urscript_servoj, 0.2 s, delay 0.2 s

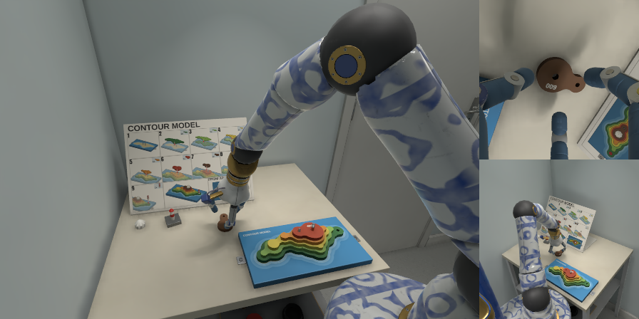R joints -52 36 -25 107 35 27 8, 504 284 56, 25 17 -95, 97 -10 23, 56, tips 0 -36 147, 31 18 147, -31 18 147. Torso joints 519. Base. Camera -49 376 529, 86 -21 -46, -23 -97 1
servoj([-0.9045, 0.6268, -0.4376, 1.8597, 0.6059, 0.4628, 0.1458])
rq_move(154)
set_thumb([0.000, -0.036, 0.147])
set_index([0.031, 0.018, 0.147])
set_middle([-0.031, 0.018, 0.147])
set_torso([0.519])
set_base([0.000, 0.000, 0.0000])

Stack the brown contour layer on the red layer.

servoj([-0.8963, 0.8724, -0.5087, 1.5005, 0.5012, 0.8916, 0.3015])
set_middle([-0.032, 0.019, 0.147])
set_base([0.000, 0.000, 0.0003])
